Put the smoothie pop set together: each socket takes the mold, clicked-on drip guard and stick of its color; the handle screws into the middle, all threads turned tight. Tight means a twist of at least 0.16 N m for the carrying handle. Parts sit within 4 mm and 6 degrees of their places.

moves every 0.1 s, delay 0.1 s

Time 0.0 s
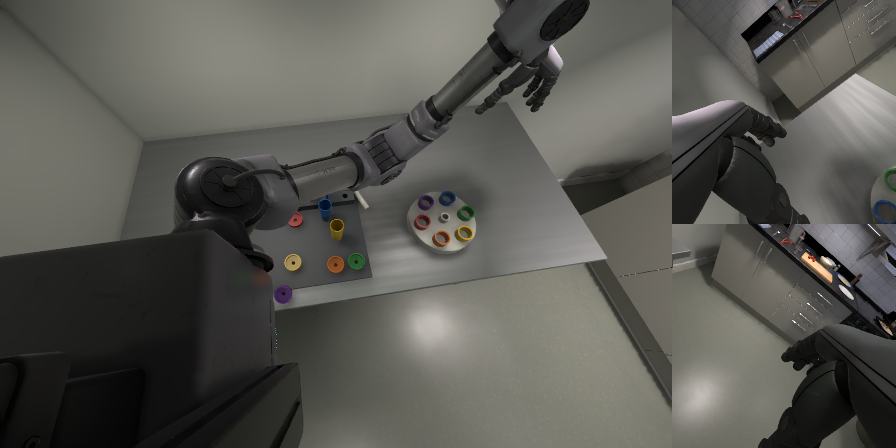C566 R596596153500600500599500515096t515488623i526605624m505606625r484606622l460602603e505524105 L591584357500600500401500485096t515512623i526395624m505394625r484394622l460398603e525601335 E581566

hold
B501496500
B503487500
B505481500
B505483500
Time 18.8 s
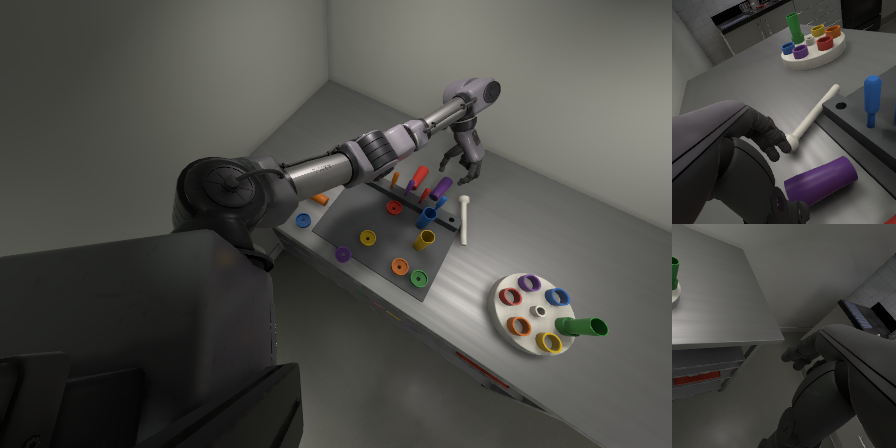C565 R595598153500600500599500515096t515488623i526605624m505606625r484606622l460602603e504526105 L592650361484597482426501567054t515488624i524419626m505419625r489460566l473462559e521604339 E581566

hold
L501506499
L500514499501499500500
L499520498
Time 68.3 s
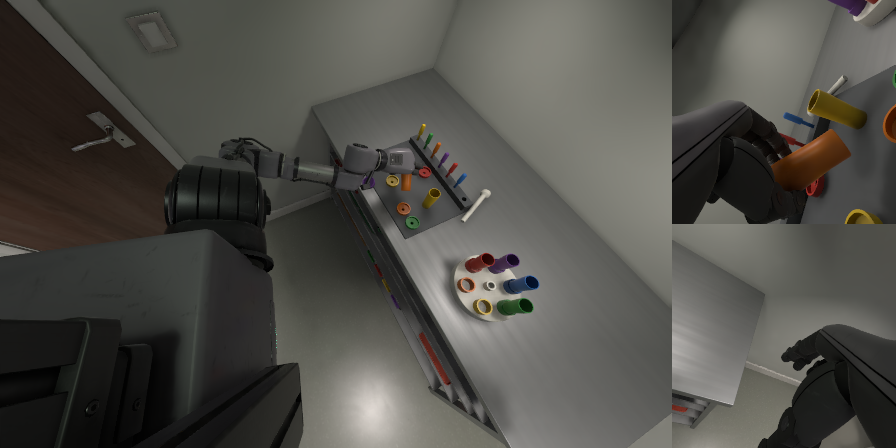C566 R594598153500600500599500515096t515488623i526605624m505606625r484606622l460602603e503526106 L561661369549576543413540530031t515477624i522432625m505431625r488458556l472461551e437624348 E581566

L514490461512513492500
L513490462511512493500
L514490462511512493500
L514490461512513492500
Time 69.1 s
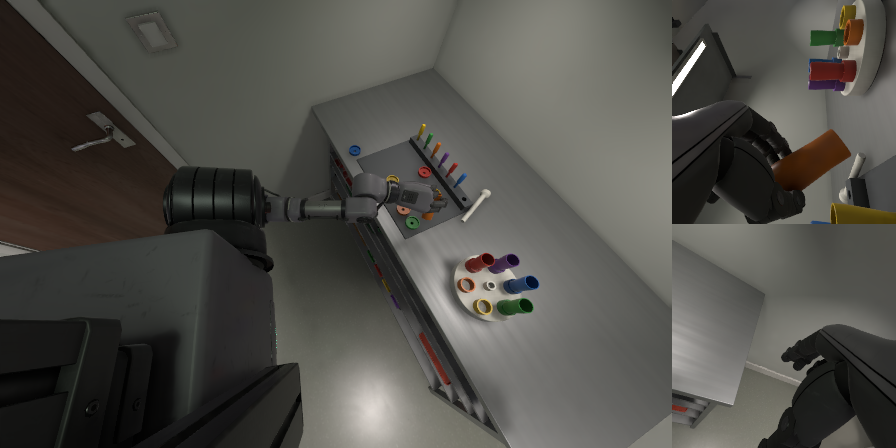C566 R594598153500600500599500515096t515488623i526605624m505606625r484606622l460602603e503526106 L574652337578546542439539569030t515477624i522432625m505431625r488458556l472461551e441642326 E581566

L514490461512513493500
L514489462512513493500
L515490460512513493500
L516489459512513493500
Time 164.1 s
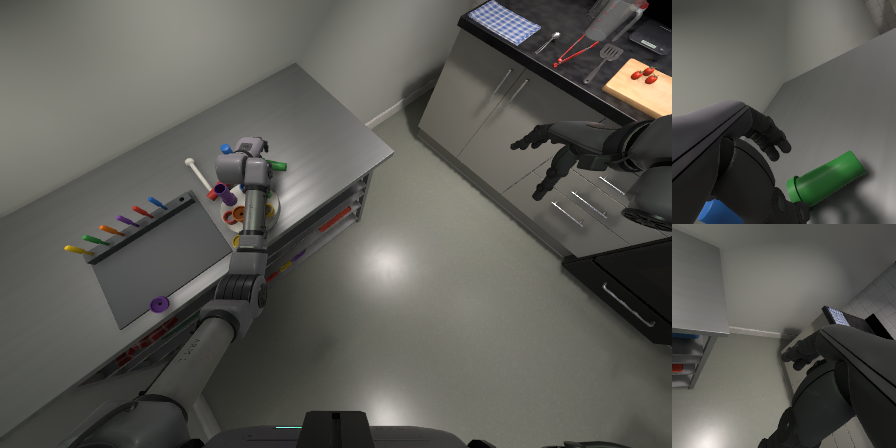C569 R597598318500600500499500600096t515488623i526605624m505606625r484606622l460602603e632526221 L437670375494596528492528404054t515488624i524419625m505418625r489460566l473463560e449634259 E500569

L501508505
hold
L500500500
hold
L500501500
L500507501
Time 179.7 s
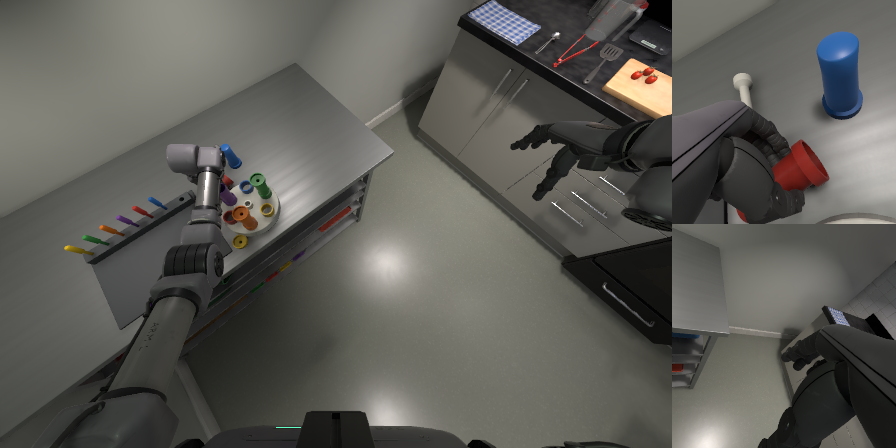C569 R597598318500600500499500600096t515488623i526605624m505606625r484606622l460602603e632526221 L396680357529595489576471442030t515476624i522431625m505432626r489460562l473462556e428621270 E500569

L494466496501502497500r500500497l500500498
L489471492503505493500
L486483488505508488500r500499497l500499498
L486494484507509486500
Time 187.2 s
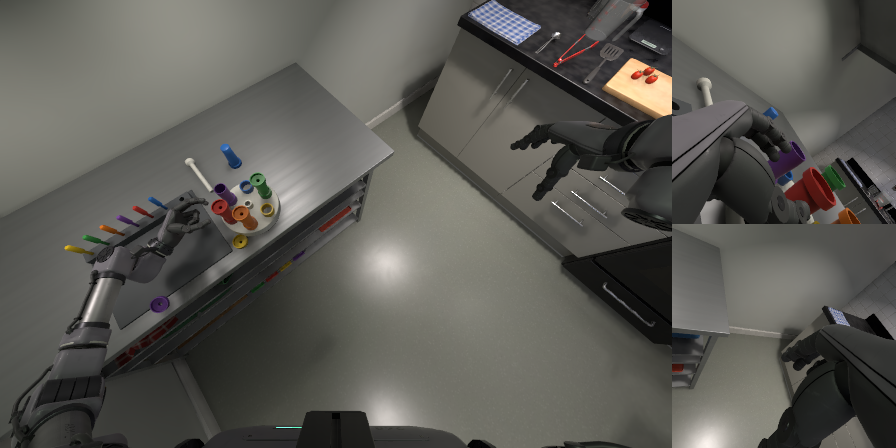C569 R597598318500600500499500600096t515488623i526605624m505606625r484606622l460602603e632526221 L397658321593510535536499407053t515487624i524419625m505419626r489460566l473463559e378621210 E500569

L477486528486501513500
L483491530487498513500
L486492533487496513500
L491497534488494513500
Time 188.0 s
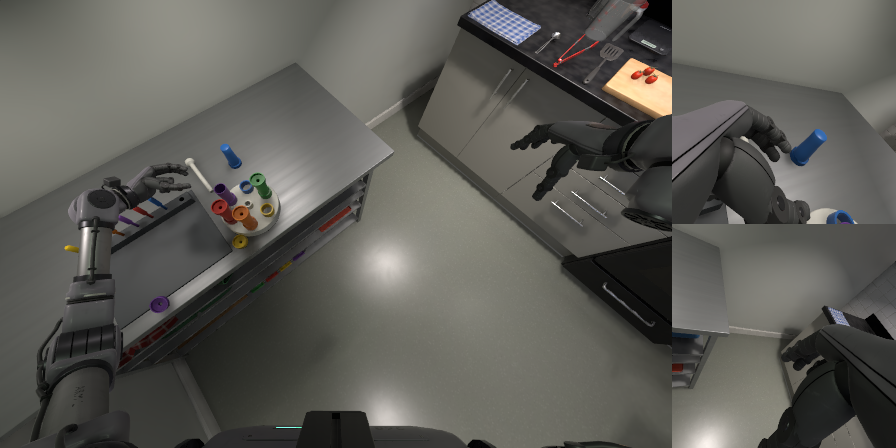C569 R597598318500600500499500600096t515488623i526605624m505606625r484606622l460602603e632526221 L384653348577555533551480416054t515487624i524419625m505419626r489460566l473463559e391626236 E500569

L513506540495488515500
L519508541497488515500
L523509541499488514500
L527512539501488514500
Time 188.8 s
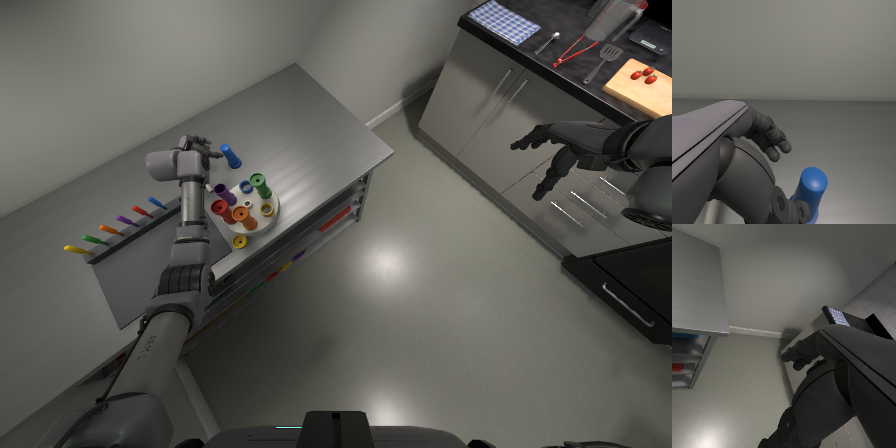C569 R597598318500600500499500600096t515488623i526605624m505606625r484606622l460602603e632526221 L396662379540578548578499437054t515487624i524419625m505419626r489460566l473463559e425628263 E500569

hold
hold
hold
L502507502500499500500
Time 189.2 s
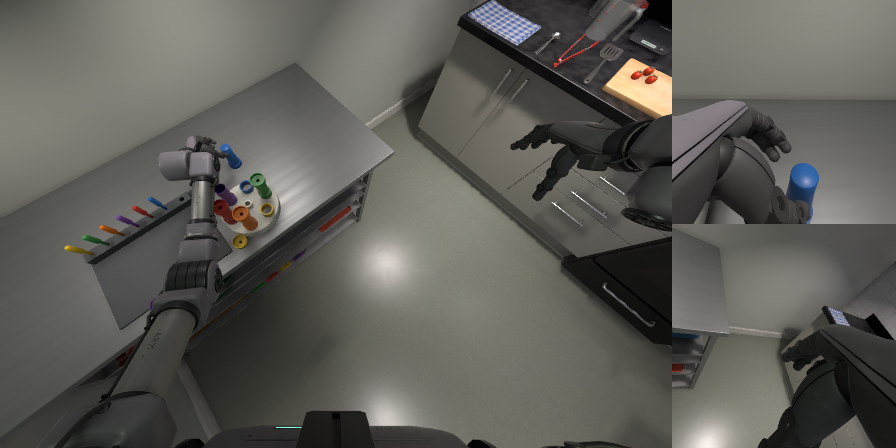C569 R597598318500600500499500600096t515488623i526605624m505606625r484606622l460602603e632526221 L398664379539578549578500437054t515487624i524419625m505419626r489460566l473463559e425628263 E500569

L504514505
L506519507
L506521507t500498500i500502500m500502500
L505518506t500494500i500505500m500505500
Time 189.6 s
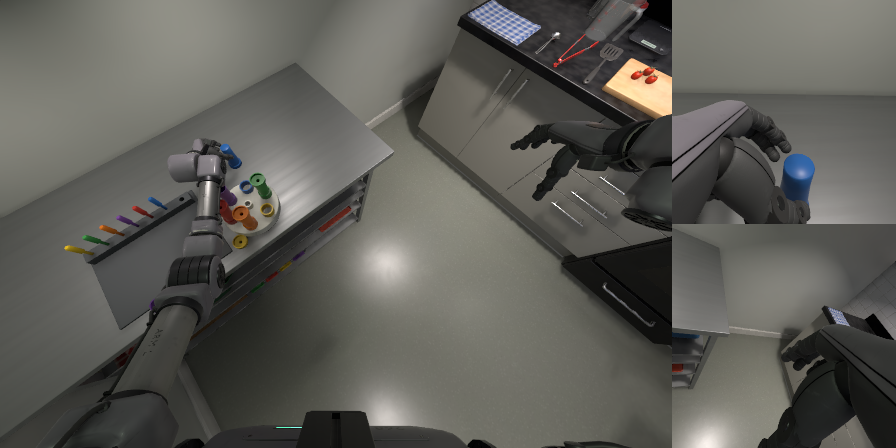C569 R597598318500600500499500600096t515488623i526605624m505606625r484606622l460602603e632526221 L399670382539578549578500438054t515487624i524419625m505419626r489460566l473463559e427626265 E500569

L504513504m500506500
L502506502i500505500m500506500
Lt500496500i500505500m500506500
Lt500496500i500505500m500506500
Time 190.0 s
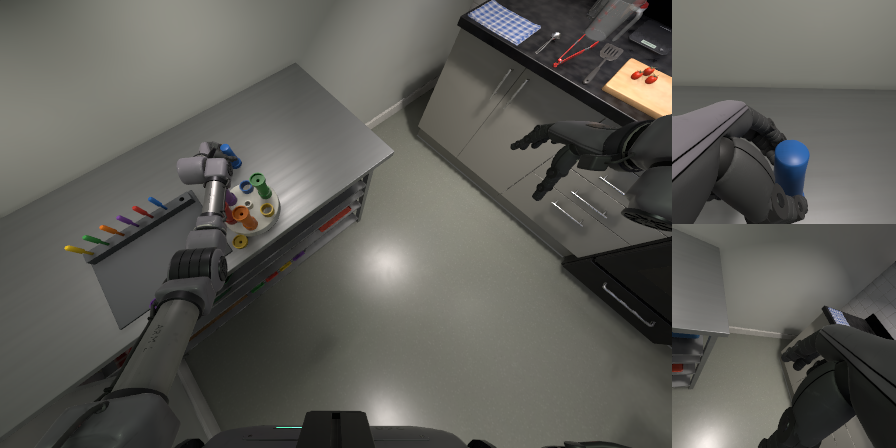C569 R597598318500600500499500600096t515488623i526605624m505606625r484606622l460602603e632526221 L401674383539578549579500438040t515481624i523425625m505427626r489460566l473463559e429623269 E500569

Li500505500m500506500
Lt499496500i500505500m500506500
Lt499496500i500505500m500506500
Lt499500500i500505500m500501500
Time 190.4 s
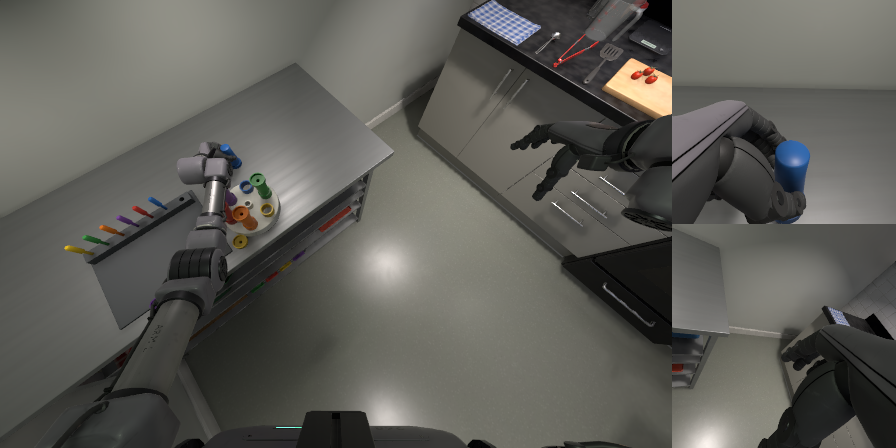C569 R597598318500600500499500600096t515488623i526605624m505606625r484606622l460602603e632526221 L401674383538578549579500438031t515478625i522432625m505433626r489460566l473463559e429623269 E500569

Lt500501500i500505500m500500499
Lt500497500i500501500m500503499
Lt501489498i500503499m500506498r500500499l500500499
Lt502481496i500505498m500509497r500500497l500500497
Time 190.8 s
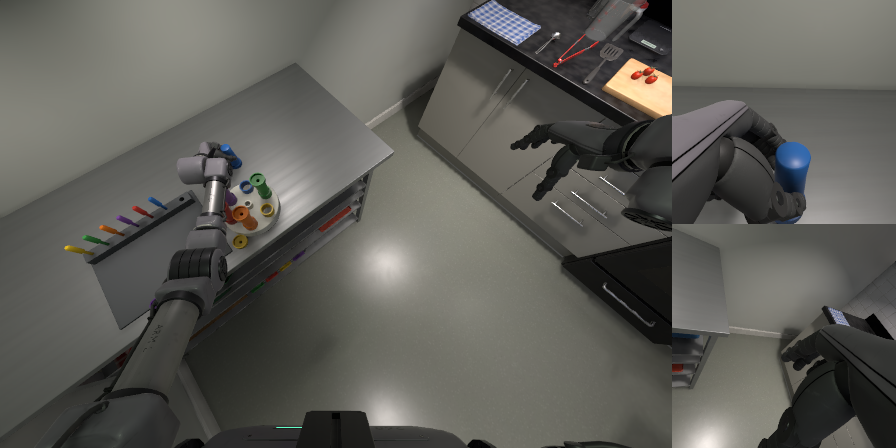C569 R597598318500600500499500600096t515488623i526605624m505606625r484606622l460602603e632526221 L401674383538578549579500438030t515478625i522433626m505434626r489460566l473463559e429623269 E500569

Lt502478494i499509497m500510496
L500499500t501480495r500500497
L500492500500500501500m500511496r500500497l500500498
L499483498499501502500l500500498
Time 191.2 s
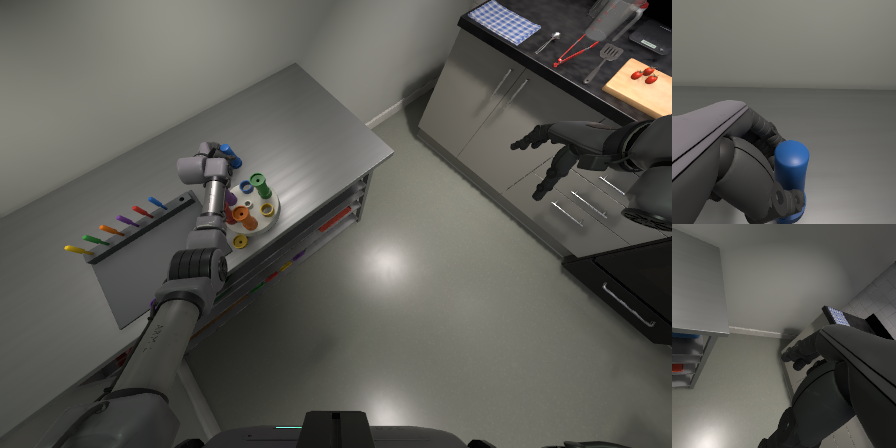C569 R597598318500600500499500600096t515488623i526605624m505606625r484606622l460602603e632526221 L401673383538579549579500438027t515476624i522434625m505434625r489460562l473463556e429623268 E500569

L497477491498503506500r500500497l500500498
L495476484496504511500l500500498
L494480479494505514500t502480495r500499497l500499498
L493484478493506515500
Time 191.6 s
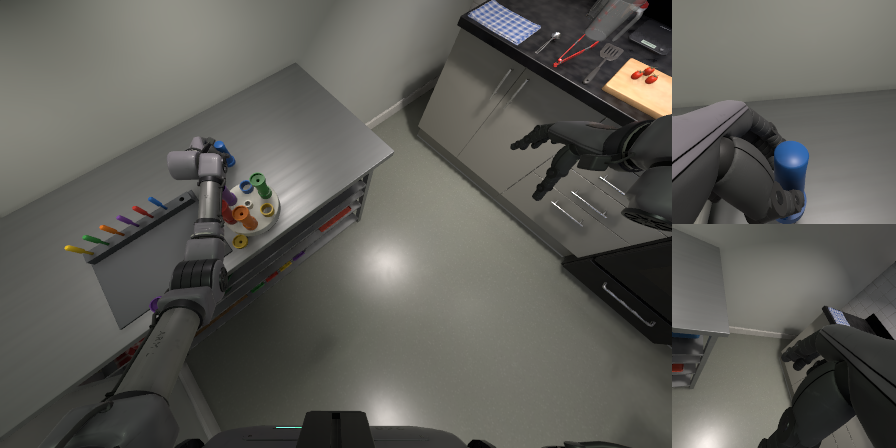C569 R597598318500600500499500600096t515488623i526605624m505606625r484606622l460602603e632526221 L399664377529586542575508434027t515477624i522434625m505434625r489460559l473462553e428629262 E500569

L492488477493507516500
L492490476493507516500r500499498l500499498
L492493476493506515500
L492494476492506515500
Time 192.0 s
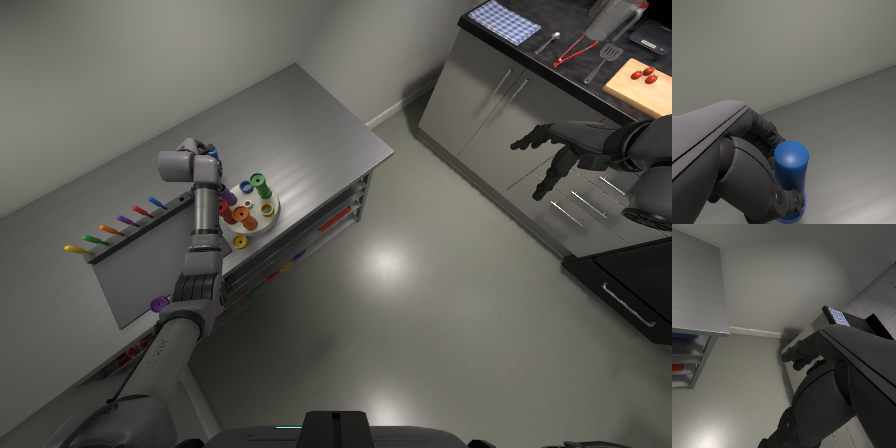C569 R597598318500600500499500600096t515488623i526605624m505606625r484606622l460602603e632526221 L395660366511595531565517426027t515477624i522434625m505434625r488458556l473461551e426634255 E500569

L492496475492506516500
L493497476492506515500r500499500l500499500
L492499475492506515500
L492499474492506516500
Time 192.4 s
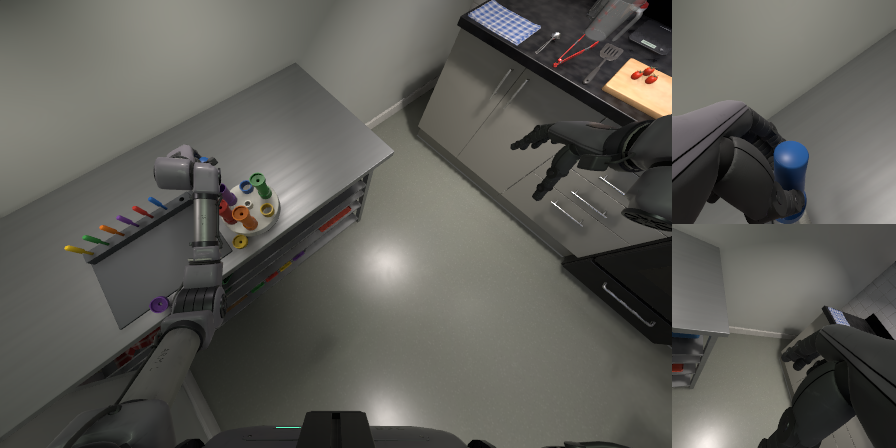C569 R597598318500600500499500600096t515488623i526605624m505606625r484606622l460602603e632526221 L391658355491598519554521418027t515477624i522434625m505434625r488457556l472460551e426639249 E500569

L492501473491506516500
L492502474491506515500
L492503474491505515500
L492505473491505515500
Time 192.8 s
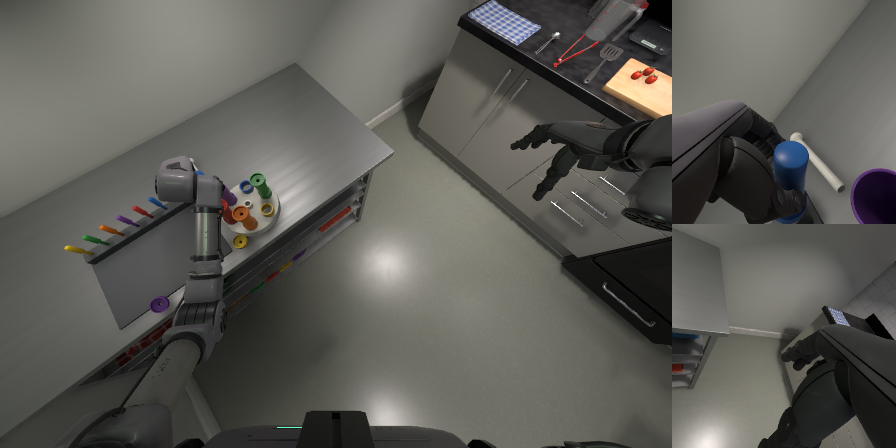C569 R597598318500600500499500600096t515488623i526605624m505606625r484606622l460602603e632526221 L386659342469595508541521411027t515477624i522434625m505434625r488457556l472460551e426643241 E500569

L492507473492505515500
L492508474492504515500
L493509473491504516500
L493511472490504516500
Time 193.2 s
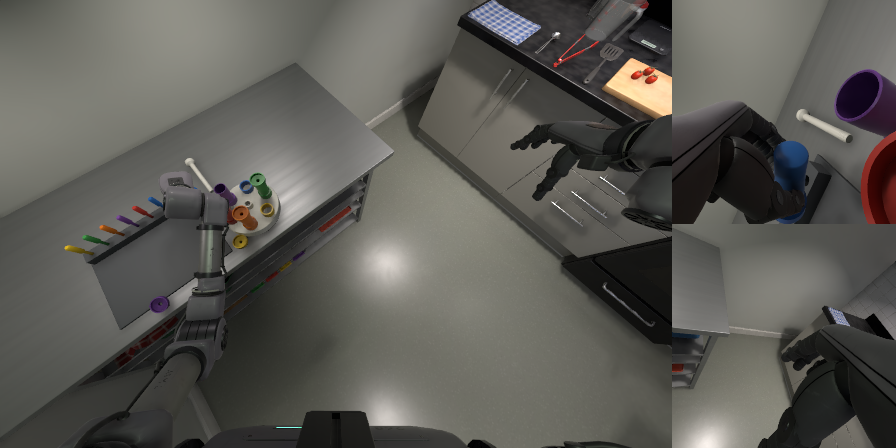C569 R597598318500600500499500600096t515488623i526605624m505606625r484606622l460602603e632526221 L382662330448585499530517406027t515477624i522434625m505434625r488457556l472460551e426647232 E500569

L493513472490504515500
L492514471490504515500
L493516471491503515500
L493519471491503515500
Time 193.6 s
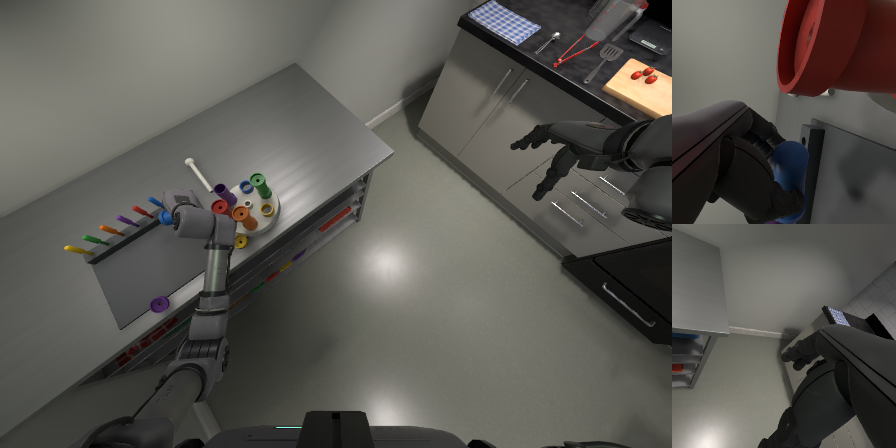C569 R597598318500600500499500600096t515488623i526605624m505606625r484606622l460602603e632526221 L378667317430571491522509403027t515477624i522434625m505434625r488457556l472460551e427650220 E500569

L494523473491503514500
L494525476491503513500
L496523484494501508500
L498518492497500504500
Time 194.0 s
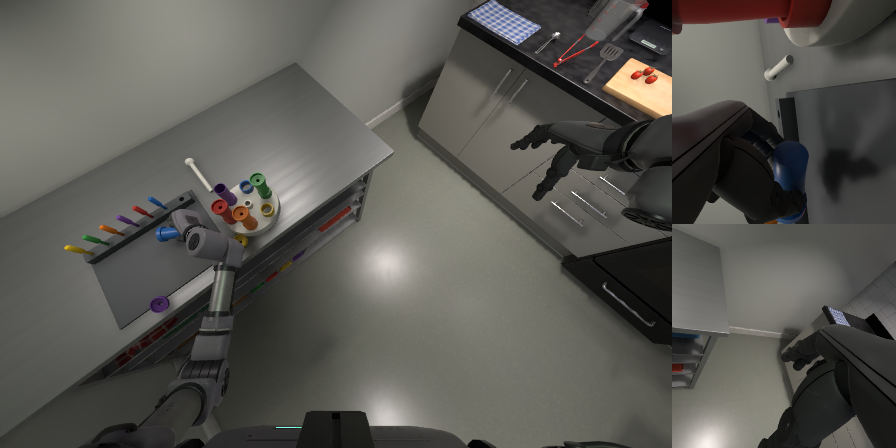C569 R597598318500600500499500600096t515488623i526605624m505606625r484606622l460602603e632526221 L376676308419557486517501402027t515477624i522434625m505434625r488457556l472460551e428652212 E500569

L499510497
hold
hold
hold
L500500500
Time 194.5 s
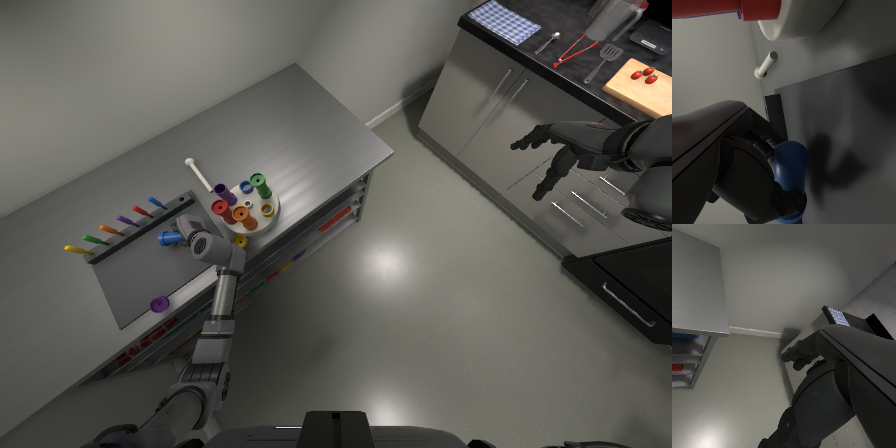C569 R597598318500600500499500600096t515488623i526605624m505606625r484606622l460602603e632526221 L376679306418555485518500402027t515477624i522434625m505434625r488457556l472460551e429652210 E500569

L500502500
L500504500501500500500
L500506500
L500506500
L500506500
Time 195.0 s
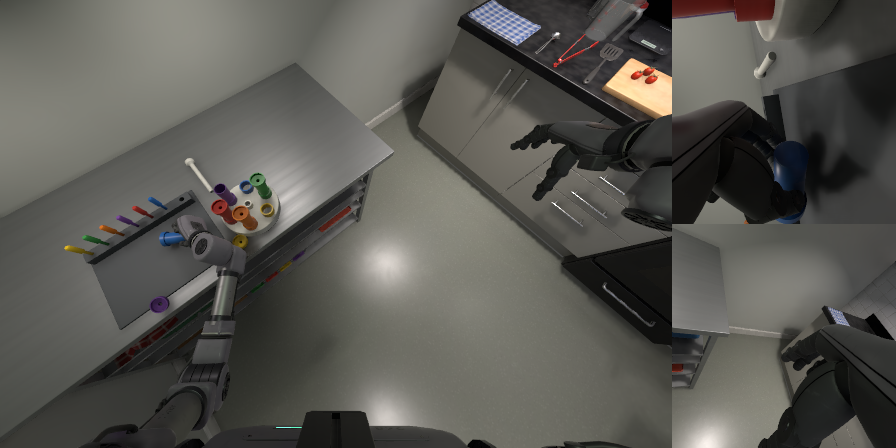C569 R597598318500600500499500600096t515488623i526605624m505606625r484606622l460602603e632526221 L376681306418555486518501402027t515477624i522434625m505434625r488457556l472460551e429652210 E500569

L500504500
hold
L500500500
hold
hold
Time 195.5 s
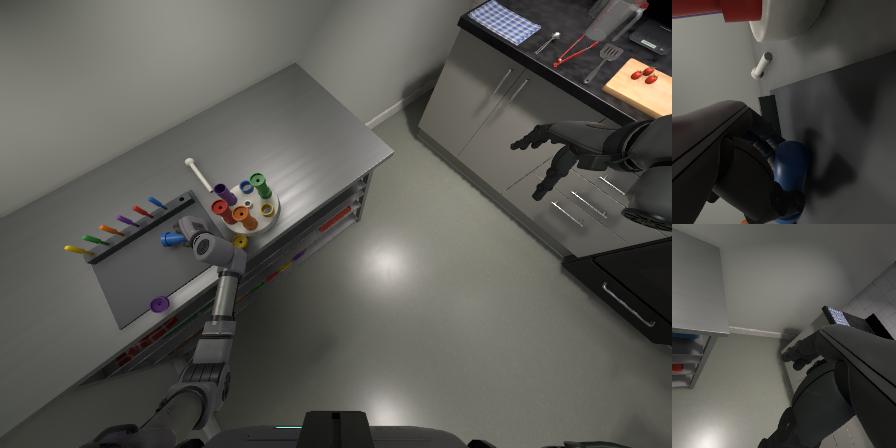C569 R597598318500600500499500600096t515488623i526605624m505606625r484606622l460602603e632526221 L376682306418555486518501402027t514477624i522434625m505434625r488457556l472460551e429652210 E500569

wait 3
Lt502488498i500505499m500507498
L500499500t500498500i500501500m500501500
Lt500501500i500499500m500499500
hold
Li500499500m500499500
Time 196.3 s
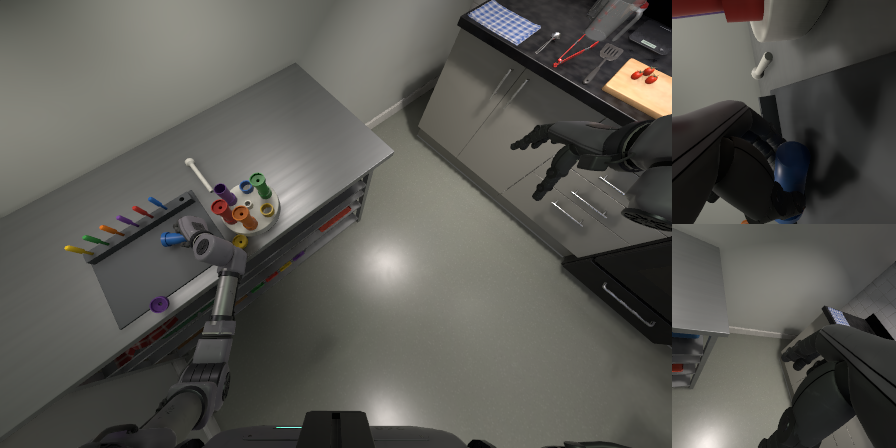C569 R597598318500600500499500600096t515488623i526605624m505606625r484606622l460602603e632526221 L376682306418555486518501402031t515479625i522432625m505433626r488457556l472460551e429652210 E500569

Lt500501500i500499500m500499500
Lt500504500i500496500m500496500
Lt500507500i501492500m500490500r500502504l500501503
Lt500509500i501489500m500488500r500501505l501502505
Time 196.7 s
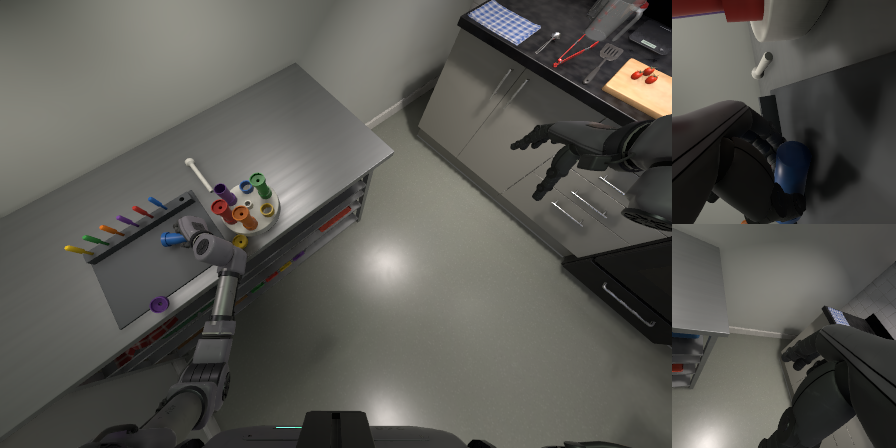C569 R597598318500600500499500600096t515488623i526605624m505606625r484606622l460602603e632526221 L376682306418555486518501402039t515482625i523428625m505428626r488458557l472460552e429652210 E500569

Li501491500r500501505l501502506
Lt500503500r500501505l500501505
Lr500501505
Li500499500r500501504l500500502
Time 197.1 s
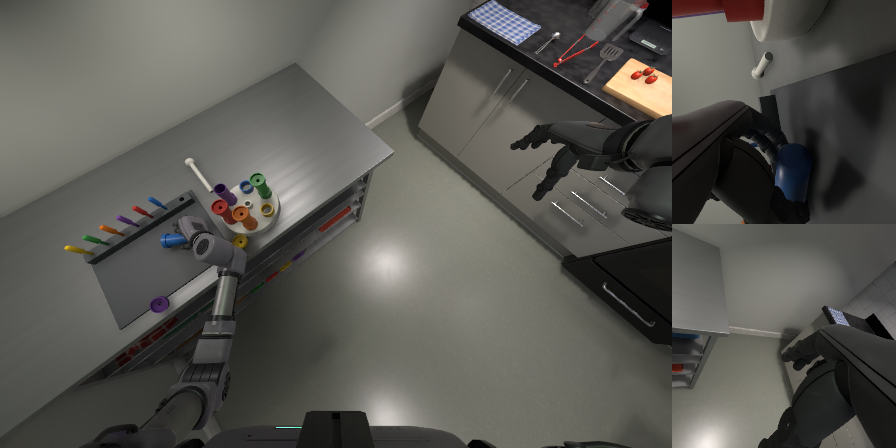C569 R597598318500600500499500600096t515488623i526605624m505606625r484606622l460602603e632526221 L376682306418555486518501402054t514488625i524420625m505419626r489460564l473462558e429652210 E500569

L501499500
L505494500
L509487501
L513481502499500499500
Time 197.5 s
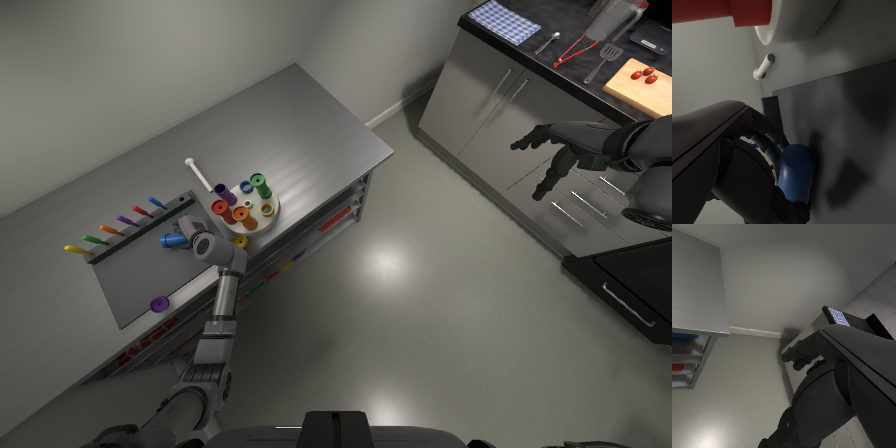C569 R597598318500600500499500600096t515488623i526605624m505606625r484606622l460602603e632526221 L378679307418555486517501402054t514488625i524419625m505419626r489460566l473462559e430652210 E500569

L513479503498501496500
L506484501497502491500
L499488500496503487500
L494493499495503484500
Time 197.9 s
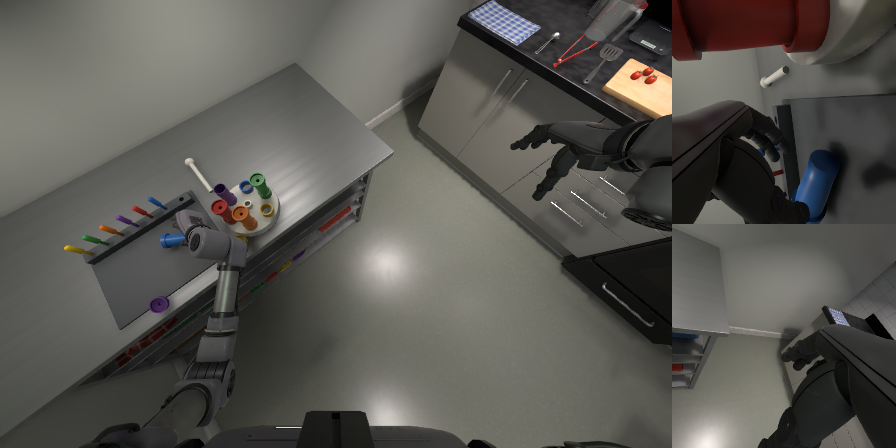C569 R597598318500600500499500600096t515488623i526605624m505606625r484606622l460602603e632526221 L381673307424564486514495401054t514488625i524419625m505419626r489460566l473462559e429652212 E500569

L493496500494502483500
L492497499494502483500
L492497499495502483500
L492496499496502482500
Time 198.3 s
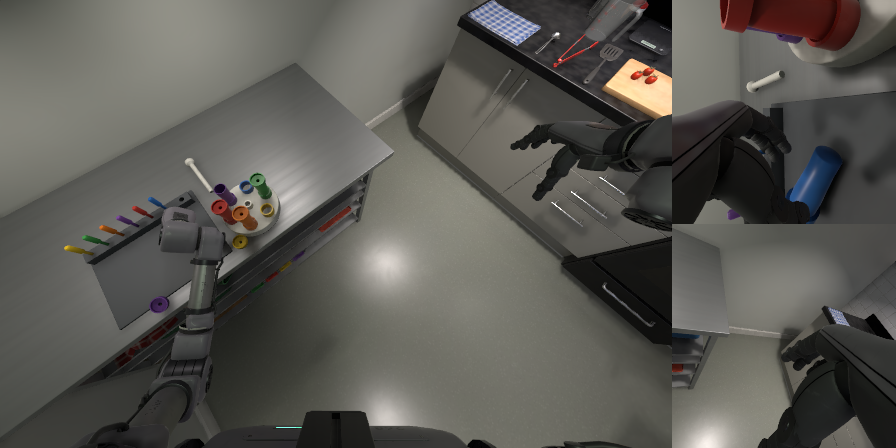C569 R597598318500600500499500600096t515488623i526605624m505606625r484606622l460602603e632526221 L378672306442579482508484402054t514488625i524419625m505419626r489460566l473462559e415648214 E500569

L492496500497501482500
L492497499497500482500
L492498499497500482500
L491498499498499482500
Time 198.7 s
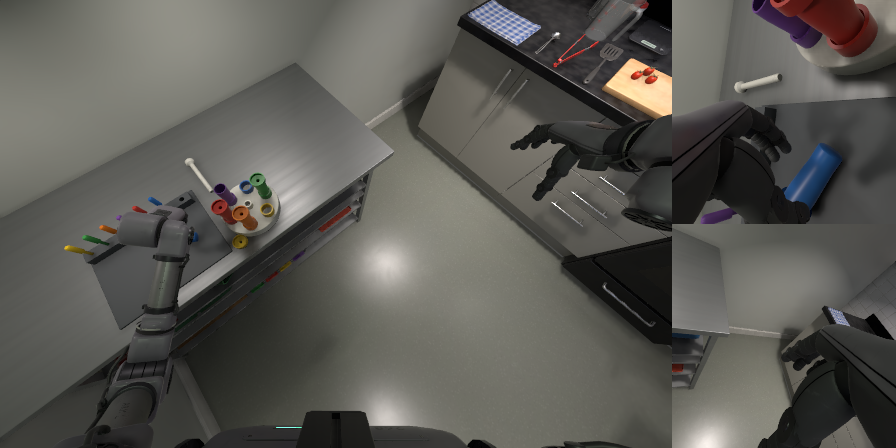C569 R597598318500600500499500600096t515488623i526605624m505606625r484606622l460602603e632526221 L376671306464591479502478402054t514488625i524419625m505419626r489460566l473462559e398639214 E500569

L491498498498499481500
L491498498499498482500
L491498499500498482500
L491498499501497481500
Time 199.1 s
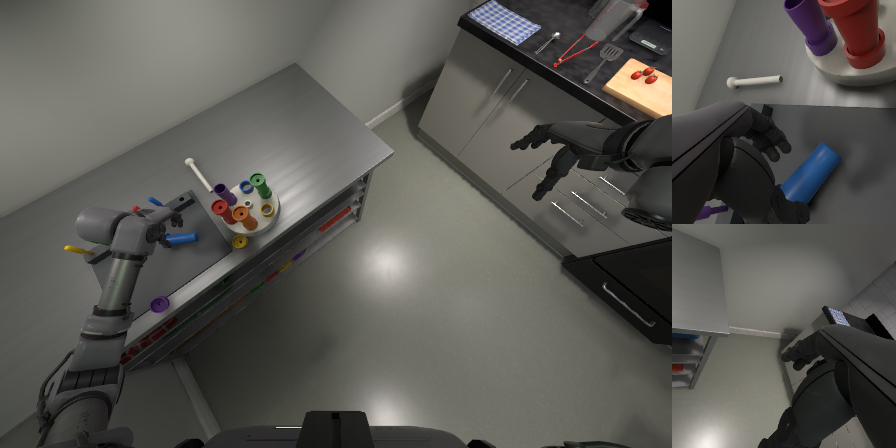C569 R597598318500600500499500600096t515488623i526605624m505606625r484606622l460602603e632526221 L373670305490597477498477403054t515488625i524419625m505419626r489460566l473462559e382626212 E500569

L491498498501496482500
L491499498502496482500
L492499498502496482500
L491499498503495483500
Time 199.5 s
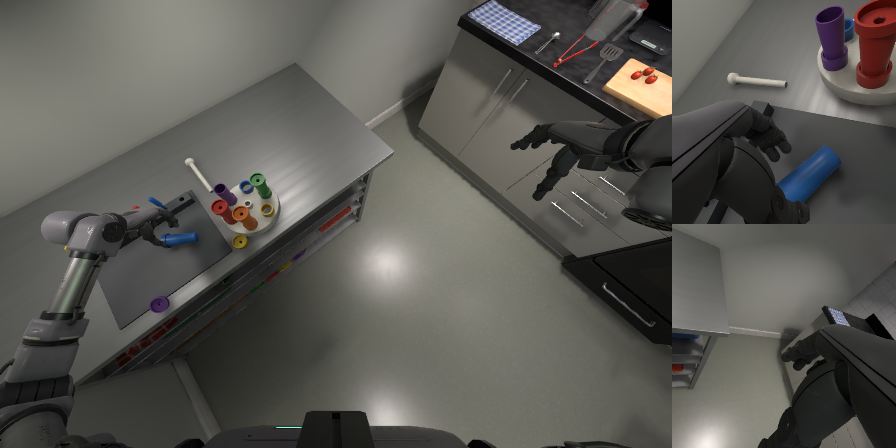C569 R597598318500600500499500600096t515488623i526605624m505606625r484606622l460602603e632526221 L370669304518596479498480402054t515488625i524419625m505419626r489460566l473462559e373614210 E500569

L491499498504494483500
L491499497504494484500
L492499497505494484500
L492500497506493484500
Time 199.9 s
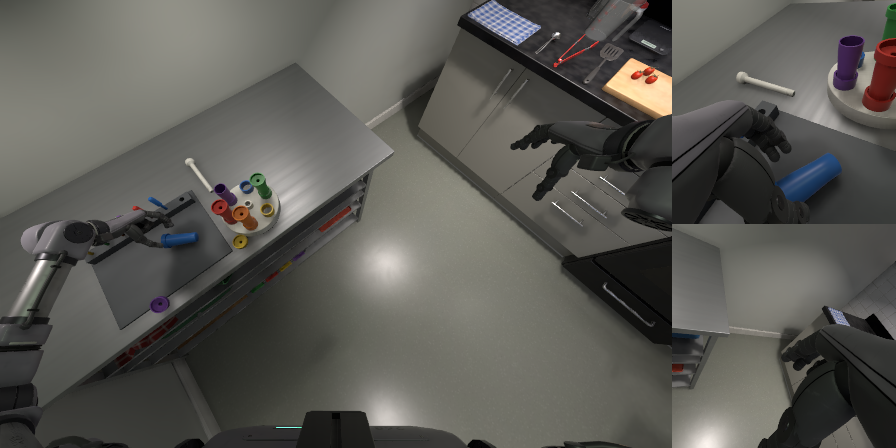C569 R597598318500600500499500600096t515488623i526605624m505606625r484606622l460602603e632526221 L367669304542590488502486401054t515488625i524419625m505419626r489460566l473462559e369606208 E500569

L492499497506492485500
L492500497506492485500
L492500497507493485500
L494501497507493486500
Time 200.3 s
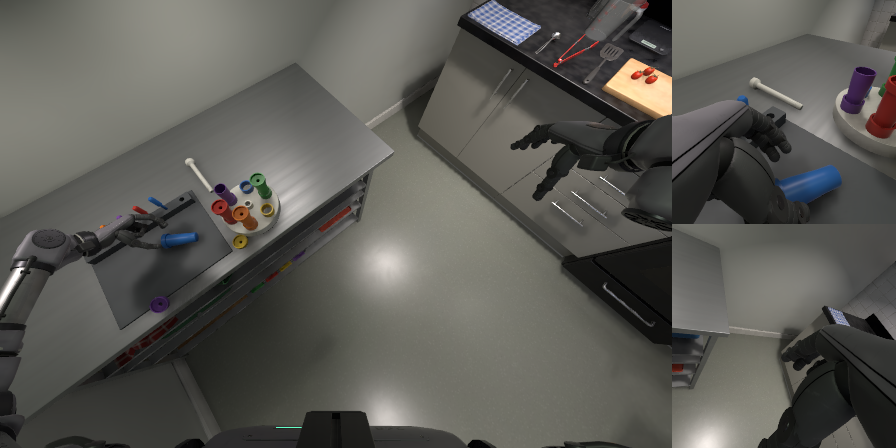C569 R597598318500600500499500600096t515488623i526605624m505606625r484606622l460602603e632526221 L364668303562578503511495401054t514488625i524419625m505419626r489460566l473462559e367602207 E500569

L496503498506493489500
L499507499504495492500
L501509499503497494500
L502506500
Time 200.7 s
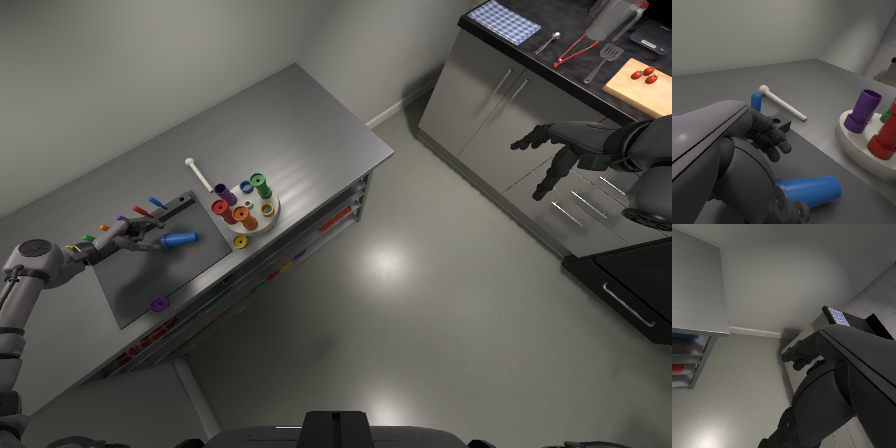C569 R597598318500600500499500600096t515488623i526605624m505606625r484606622l460602603e632526221 L364670303571569513519500402054t514488625i524419625m505419626r489460566l473462559e368605207 E500569

hold
hold
hold
L502506501
L504513501500499500500
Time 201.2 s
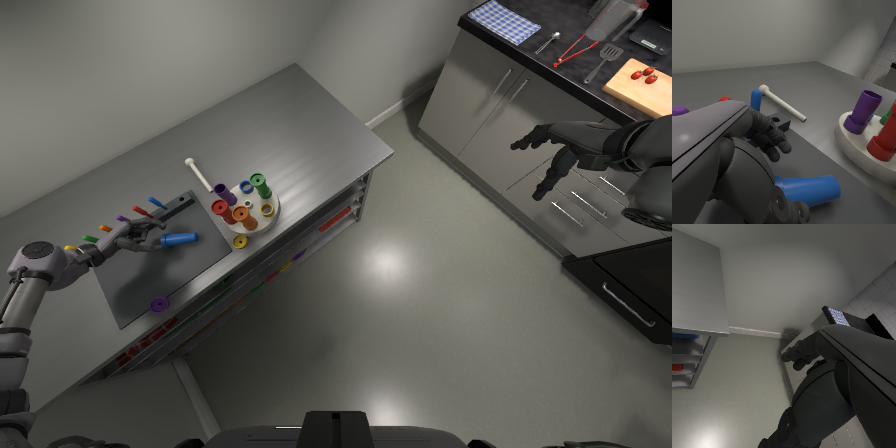C569 R597598318500600500499500600096t515488623i526605624m505606625r484606622l460602603e632526221 L364671303571569514519500402054t514488625i524419625m505419626r489460566l473462559e369607208 E500569

L508518502
L508521502t501498500i500502500m500502500
L507518502t501495500i500505500m500506500
L506513501
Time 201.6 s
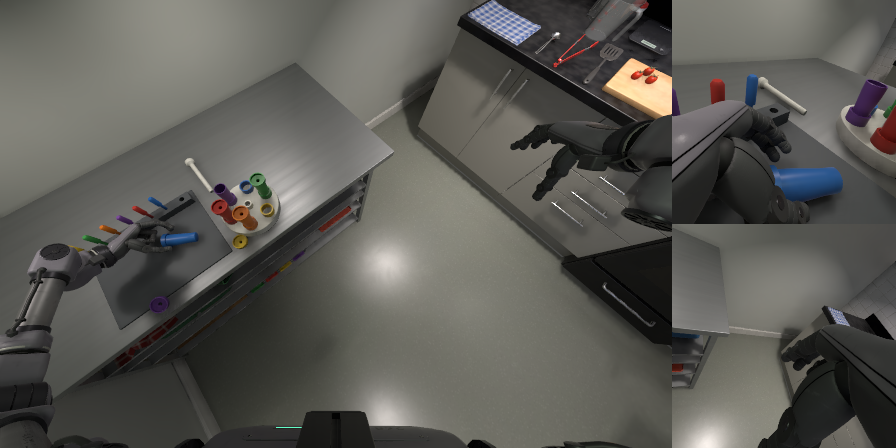C569 R597598318500600500499500600096t515488623i526605624m505606625r484606622l460602603e632526221 L367679304571568514520500402052t515487625i523420625m505420626r489460566l473462559e373613209 E500569

Lt500495500i500505500m500506500
Lt500496500i500505500m500506500
L500500500500500500500t500496500i500505500m500506500
Lt500495500i500505500m500506500
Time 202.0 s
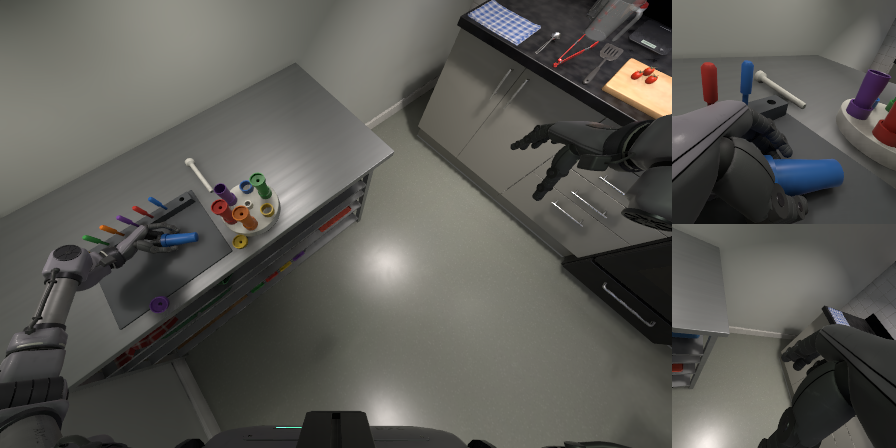C569 R597598318500600500499500600096t515488623i526605624m505606625r484606622l460602603e632526221 L368681304571569514520500402039t515481625i523427625m505428626r489460566l473462559e374615209 E500569

L500500500t500495500i500505500m500506500
Lt500495500i500505500m500506500
Lt500499499i500505500m500501499
Lt500496499i500501500m500503499
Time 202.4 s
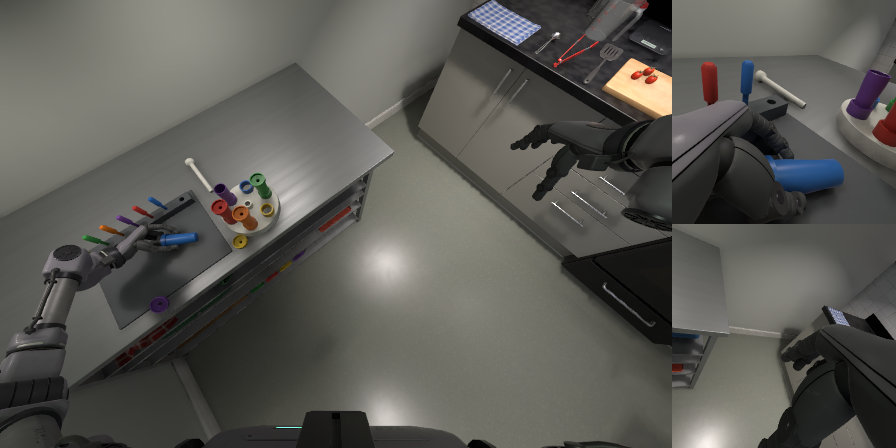C569 R597598318500600500499500600096t515488623i526605624m505606625r484606622l460602603e632526221 L368681304571569514520500402031t515479625i522432625m505433626r489460566l473462559e374615209 E500569

Lt500489498i500503499m500505498r500500499l500500499
Lt501481496i500506498m500509497r500500497l500500497
L500498500t502478495i499509498m500511496
L500491501i499509498r500500497
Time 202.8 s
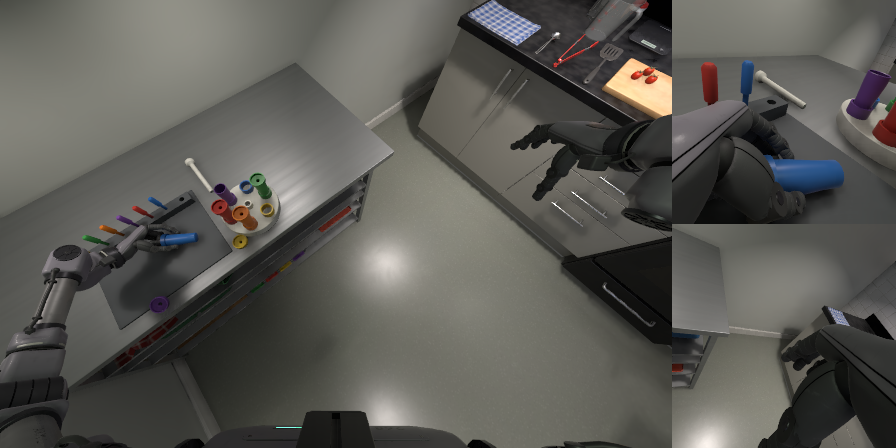C569 R597598318500600500499500600096t515488623i526605624m505606625r484606622l460602603e632526221 L368681304571569514520500402029t515477624i522432625m505433626r489460564l473462557e374615209 E500569

L502482502500502502500t502480495r500500497l500500498
L508472507500505505500l500500498
L514463512500509508500r500500497l500500498
L518462515500511511500r500499497l500499498
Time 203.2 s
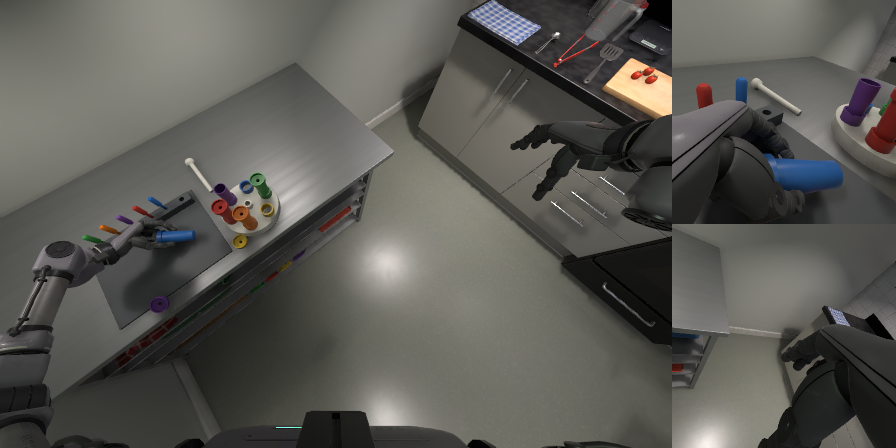C569 R597598318500600500499500600096t515488623i526605624m505606625r484606622l460602603e632526221 L370672306568572511514501401028t515477624i522432625m505434626r489460561l473462555e369607207 E500569

L520463517501512512500
L521466518502512513500r500499498l500499498
L522470518502512513500
L523472518502511514500i499510497r500499498l500499498
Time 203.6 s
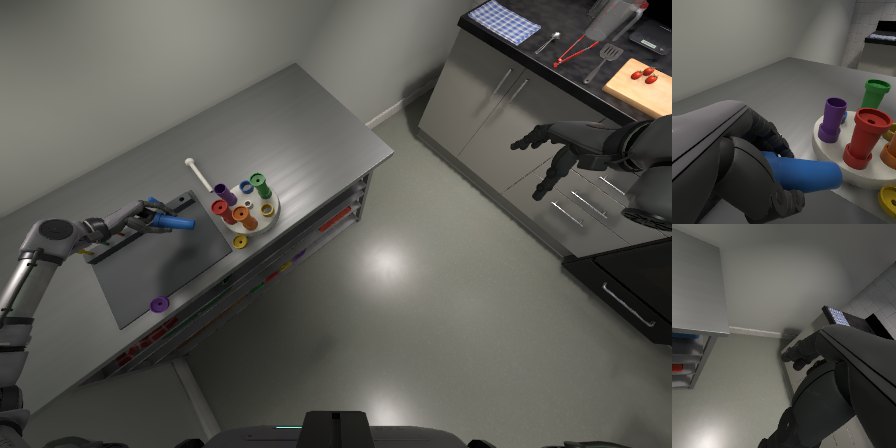C569 R597598318500600500499500600096t515488623i526605624m505606625r484606622l460602603e632526221 L378657313554584501496503400028t515477624i522432625m505434626r488459558l473461553e368604211 E500569

L522474518502510514500
L522475518503510515500
L522478518504510515500
L523481517504509516500
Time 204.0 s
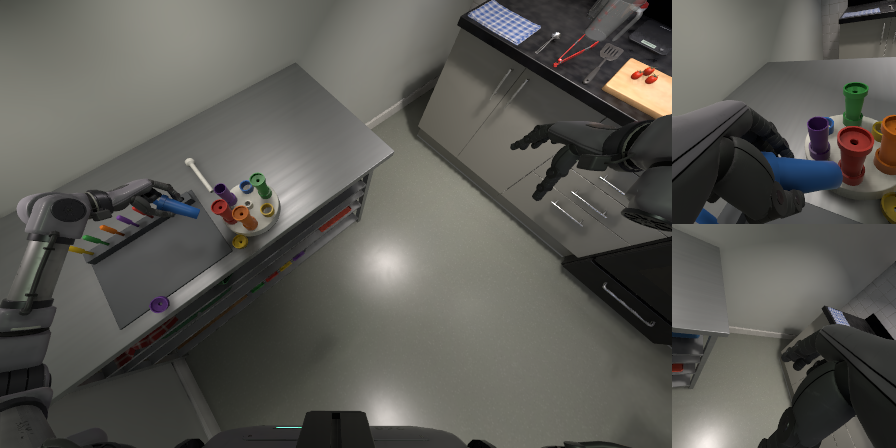C569 R597598318500600500499500600096t515488623i526605624m505606625r484606622l460602603e632526221 L387646320534594497480504402028t515477624i522432625m505434626r488458556l472460551e374612219 E500569

L523482517504507516500
L523485517504506516500
L523487517504506517500
L524489518504505517500
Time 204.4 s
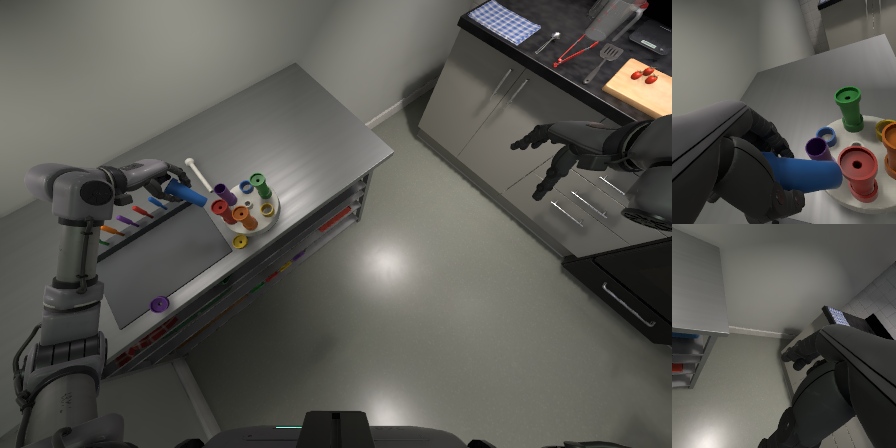C569 R597598318500600500499500600096t515488623i526605624m505606625r484606622l460602603e632526221 L396639328510599500469503405028t515477624i522433625m505434626r488458556l472460551e388625233 E500569

L523492518505504517500
L524495518506502518500
L524497517505501517500
L525500517505500517500
